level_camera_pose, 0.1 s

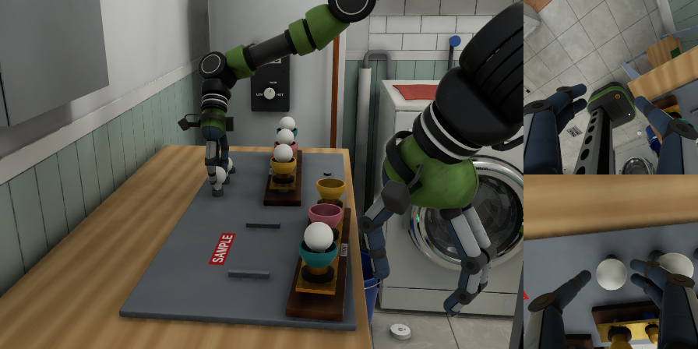R -113 399 1168, 0 100 0, 13 0 99, 55, tips 0 -37 145, 12 35 146, -12 36 146. L 156 279 470, 0 100 0, -73 0 69, 67, tips 0 43 145, 12 -42 147, -12 -41 147. Base. Camera 470, 0 33 94, 100 1 0
R472600542500600500513500599055t500500500i500500500m500500500 L539570368500600500427500569067t500500500i500500500m500500500 B500500500

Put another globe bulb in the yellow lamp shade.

Rm500499500 L539570368500600500427500569068
